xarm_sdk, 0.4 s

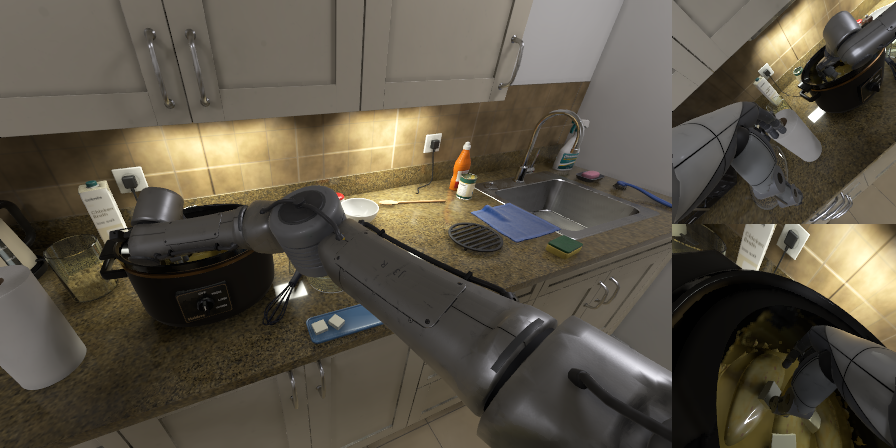R 820 109 1017, -4 1 -100, 100 -6 -4, 31, tips 13 18 134, 16 83 135, 7 47 80, -11 44 71. L 551 402 1231, 0 0 -100, -98 19 0, 89, tips 10 1 134, 25 -103 135, 7 -104 135, -11 -104 131. Base. Camera 139 -31 1498, 78 -33 -53, -38 -92 0
right.set_servo_cartesian([819.6, 108.6, 1016.9, -177.9, -0.2, 86.7])
right.set_gripper_position(252)
right.move_thumb(13.3, 18.1, 133.7)
right.move_index(16.3, 83.4, 135.0)
right.move_middle(7.0, 46.7, 79.7)
right.move_ring(-10.8, 43.6, 71.1)
left.set_servo_cartesian([551.4, 401.5, 1231.0, -179.9, -0.1, -101.1])
left.set_gripper_position(728)
left.move_thumb(10.1, 1.4, 133.6)
left.move_index(25.1, -103.4, 135.0)
left.move_middle(6.7, -103.8, 135.1)
left.move_ring(-11.2, -104.3, 131.4)
base.move(0.0, 0.0, 0.0)

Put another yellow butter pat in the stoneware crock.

right.set_servo_cartesian([808.2, 86.9, 1154.1, -177.9, -0.2, 86.7])
right.set_gripper_position(250)
right.move_thumb(13.2, 18.2, 133.8)
right.move_middle(7.0, 46.7, 79.8)
right.move_ring(-10.8, 43.6, 71.7)
left.set_servo_cartesian([550.3, 400.0, 1232.0, -180.0, 0.0, -101.1])
left.set_gripper_position(726)
left.move_thumb(10.0, 1.3, 133.6)
left.move_index(24.8, -103.4, 135.3)
left.move_middle(6.6, -104.1, 134.9)
left.move_ring(-11.2, -103.8, 131.3)
base.move(0.1, -0.1, 0.0)
